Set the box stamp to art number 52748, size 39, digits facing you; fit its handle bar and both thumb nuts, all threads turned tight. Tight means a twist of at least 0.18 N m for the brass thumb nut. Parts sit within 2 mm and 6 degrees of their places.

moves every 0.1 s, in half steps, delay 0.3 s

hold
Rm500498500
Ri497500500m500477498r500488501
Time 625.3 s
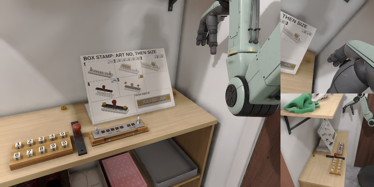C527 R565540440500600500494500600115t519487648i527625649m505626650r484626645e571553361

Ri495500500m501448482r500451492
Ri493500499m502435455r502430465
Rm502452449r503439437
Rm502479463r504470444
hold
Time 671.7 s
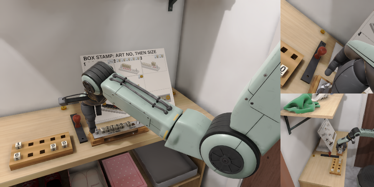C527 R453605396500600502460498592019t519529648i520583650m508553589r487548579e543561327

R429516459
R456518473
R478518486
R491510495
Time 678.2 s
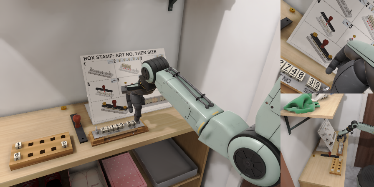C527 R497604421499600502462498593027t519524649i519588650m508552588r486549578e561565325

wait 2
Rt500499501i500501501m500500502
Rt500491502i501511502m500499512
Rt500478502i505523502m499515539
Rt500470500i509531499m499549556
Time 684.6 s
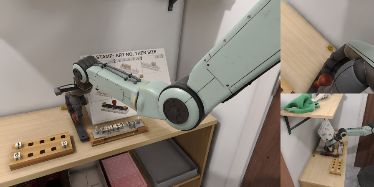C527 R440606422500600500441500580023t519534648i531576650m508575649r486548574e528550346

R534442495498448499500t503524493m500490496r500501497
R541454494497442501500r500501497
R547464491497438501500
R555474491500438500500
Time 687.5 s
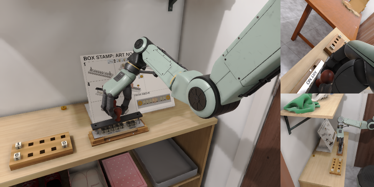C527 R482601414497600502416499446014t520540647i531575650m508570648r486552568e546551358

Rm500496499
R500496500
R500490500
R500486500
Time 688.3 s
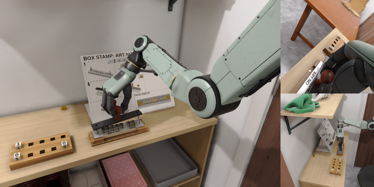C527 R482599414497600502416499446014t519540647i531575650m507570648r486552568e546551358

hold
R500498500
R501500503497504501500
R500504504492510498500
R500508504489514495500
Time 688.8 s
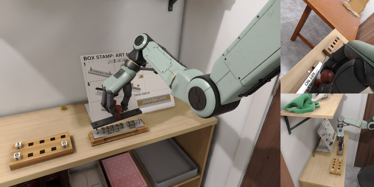C527 R482598414497600502416499446014t519540647i531575650m507570648r486552568e546551358

R499508506487514494500
R500506504490512497500
R501502503
Ri497483494
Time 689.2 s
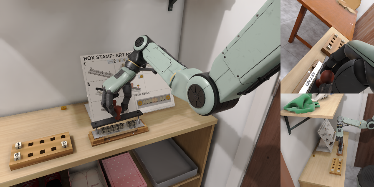C527 R482600415501600493411497455014t519540647i531575650m507570648r486552568e546550361

hold
hold
R501502498
hold
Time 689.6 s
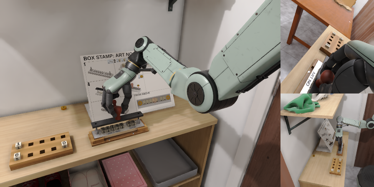C527 R482600415500600493410497456013t518540647i532574650m507570648r486552568e546550361

R500502500
R500504500
R500504500498498499500
R501504498
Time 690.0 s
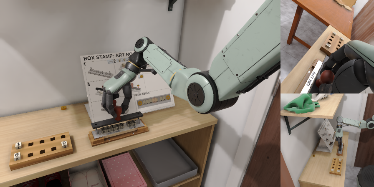C527 R482600415500600493410497456013t518540647i532574650m507570648r486552568e546550361

R500504500500500500500
R500506500
R503508499
R501510498t505521493i496481493m500496499
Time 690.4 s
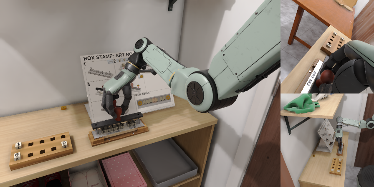C527 R482601415501600492410497456013t518540647i532574650m507570648r486552568e546549361

R500508500
hold
hold
R500496500
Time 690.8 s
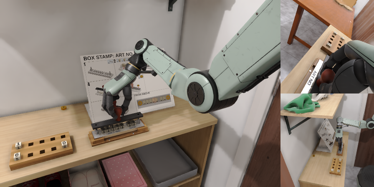C527 R482602415501600492410497456010t519542647i531573649m507568648r486552568e546550361

R500492500
R502494501500504500500
R504496500500506500500
hold
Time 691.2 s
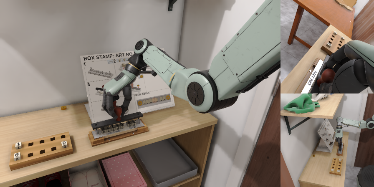C527 R482601415501600492410497456010t519542647i531573649m507568648r486552568e546550361

hold
hold
hold
R500502500
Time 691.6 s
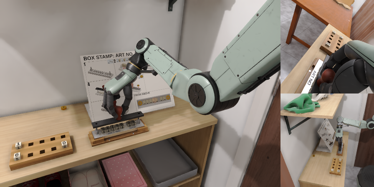C527 R483601415501600492409497458010t519542647i531573649m507568648r486552568e546550360

R501502498i497481493
R501502498
R500504500
R500504500
R500504500
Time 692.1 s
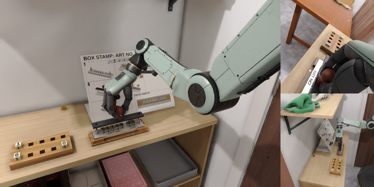C527 R483602415501600492409497458010t518542647i531573649m507568648r486552568e546550360

R500506500
R500508500
R500508500
R500508500t506520494i496481493m501498500
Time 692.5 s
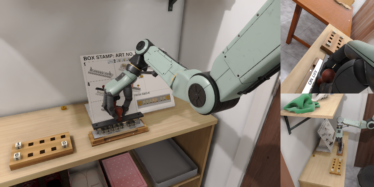C527 R483602415501600492409497458009t518542647i532572649m507568648r486552568e546550360

hold
hold
hold
R501500498
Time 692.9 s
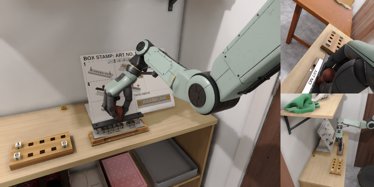C527 R483603415500600492409497458008t519542647i531571649m508567648r486552568e546550360

R501496498
R500494500500504500500
R499494502500508500500
hold
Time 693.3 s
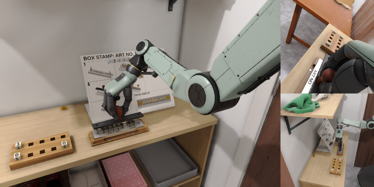C527 R483603415501600492409497458008t519542648i531572650m508567649r486552568e546550360

hold
hold
R500500500503500502500
R501500498504498505500
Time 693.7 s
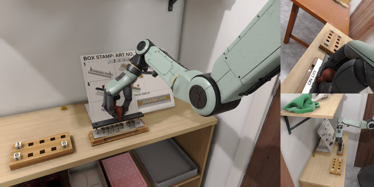C527 R483602415500600492408497461008t519542648i531572650m508567649r486552568e547551359

R501500498
R501502498
hold
R500502500
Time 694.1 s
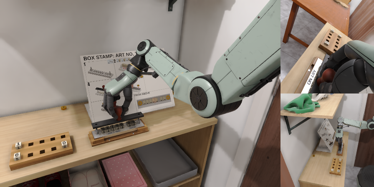C527 R483602415498600494408496461008t519542648i531572650m508567649r486552568e548551358

hold
R503500499
R502500501
hold
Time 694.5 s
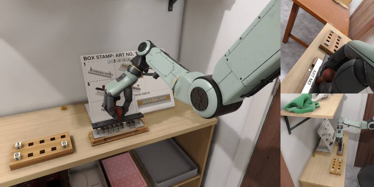C527 R483603415498600494408496461008t519542648i531572650m508567649r486552568e548552358

R499498502
R497498501
hold
R499500497
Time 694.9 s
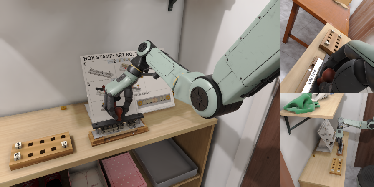C527 R483603415498600494408496461008t519542648i531572650m508567649r486552568e548551358

hold
R502498497
R503498499t506520493i496480492m500499500
R503500502
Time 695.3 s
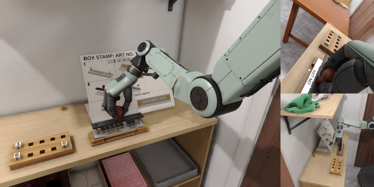C527 R483603415498600494408496461008t519542648i531572650m508567649r486552568e547552358

hold
hold
R499500502
R499502502
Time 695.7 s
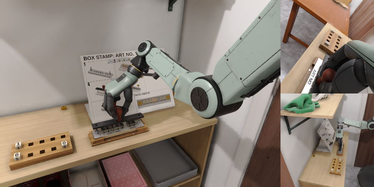C527 R483603415498600494408496461008t519542648i531572650m508567649r486552568e548552358

R500502500
R501502498
R501502498
hold
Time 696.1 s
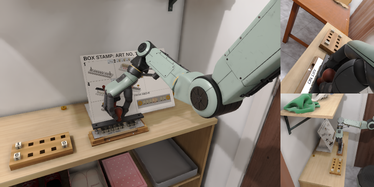C527 R483604415498600494408496461008t519542648i531572650m508567649r486552568e548551359

R500500500
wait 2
R500510500t505515495i497485494
R500518500t502505499i499495499m500499500
R501518498t500499500i500501500m500501500
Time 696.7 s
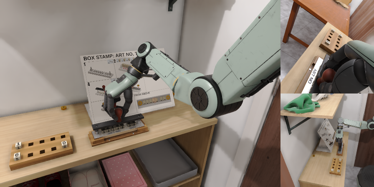C527 R483604415498600494408496461008t519542648i531572650m508567649r486552568e548552358

R500510500
R500506500t500499500m500501500
Rt500499500i500501500m500502500
Rt500497500i500503500m500504500
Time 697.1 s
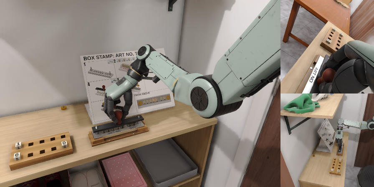C527 R483607415498600494408496461010t519541648i531574650m508568649r486552568e548551358

Rt500493500i500507500m500510500r500498503
R501498498t500489501i500510500m500513501r500499506
R499496497t500487501i500511500m500514501r500499506
R499494497t500490501m500510501r500499507
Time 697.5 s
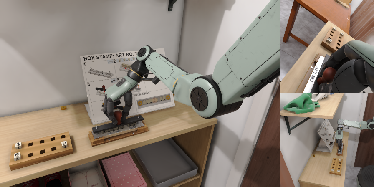C527 R483608415498600494408496461015t519539648i531575650m508571649r486552568e548552358

R498488496m500506500r500499505
R498478496r500498505
R498466499
R500454500
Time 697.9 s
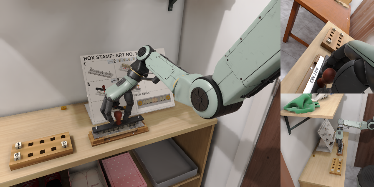C527 R483607415498600494408496461042t519526649i531587650m508586650r486550576e548552358

R506448501500502500500
R542454512500508500500
R581464521500516500500
R603474530498534499500
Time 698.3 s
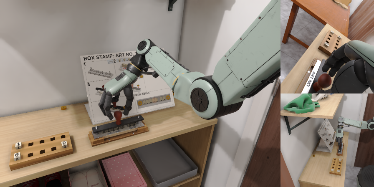C527 R483597415498600494408496461044t519525649i531588650m508588650r486548579e548552358

R611482537499552497500
R606490541500560496500
R597494540500562496500
R589498542500562496500
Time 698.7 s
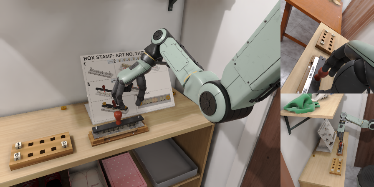C527 R500591420497600495402496480044t519525649i531588650m508588650r486548579e558556354

R585502545500562496500
R580502549500562496500
R578502552500564496500
R576506556501564494500
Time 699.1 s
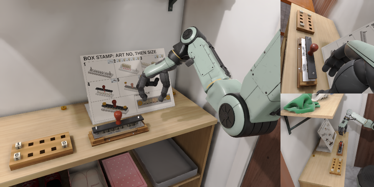C527 R523590430497600496405499532044t519525649i531588650m508588650r486548579e566559347

R573506561501562494500
R571506571501562494500
R568508584503562495500
R565510598503560495500
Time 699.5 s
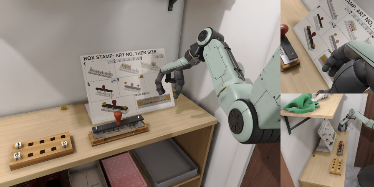C527 R538590441498600497426501568044t519525649i531588650m508588650r486548579e569560345

R557508607502554497500
R541506609502532497500
R528506608
R513506602504502498500
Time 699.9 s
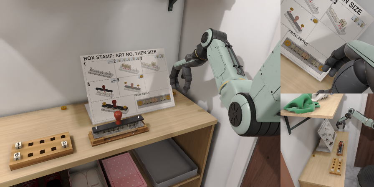C527 R553592463499600497468503595044t519525649i531588650m508588650r486548579e570556355

R502504593
R495502586
R490500578
R485500571
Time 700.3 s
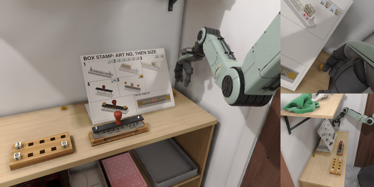C527 R557593482500600497472503596044t519525649i531588650m508588650r486548579e570545373

R484500561
R486500546
R491500530
hold
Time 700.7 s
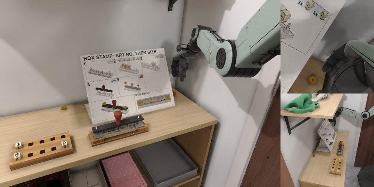C527 R554594499500600497472503596044t519525649i531588650m508588650r486548579e569531388

R498498503
hold
R500500500
R500504500
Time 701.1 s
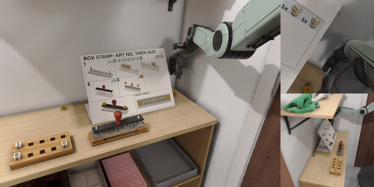C527 R552594504500600498472502596044t519525649i531588650m508588650r486548579e568526392

R500512500e500510500
R500526500e500528500
R501542498e500540500
R500552500e499538502
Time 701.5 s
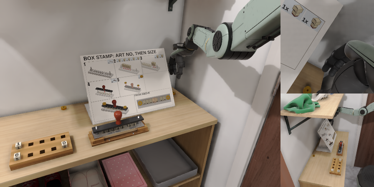C527 R552594504500600498472502596044t519525649i531588650m508588650r486548579e568527392

R500548500e499536502
R500538500e500538500
R500532500e500540500
R500536500e500540500
